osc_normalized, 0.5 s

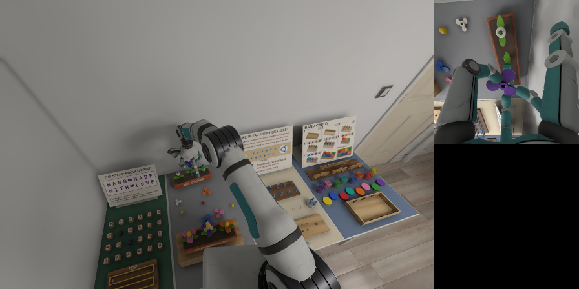R 672 305 177, -1 0 -100, 71 -71 0, 34, tips 0 -25 133, 102 -33 138, 15 20 133, -15 20 133, -100 -32 140. Base. Camera 24 185 1009, 69 -4 -73, -5 -100 0

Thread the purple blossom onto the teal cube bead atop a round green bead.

[0.032, 0.006, -0.090, 0.000, 0.000, 0.000, 0.76, 0.000, 0.000, 0.000, 0.000, 0.000, 0.000, 0.000, 0.000, 0.000, 0.000, 0.000, 0.000, 0.000, 0.000, 0.000, 0.000, 0.000, 0.000]
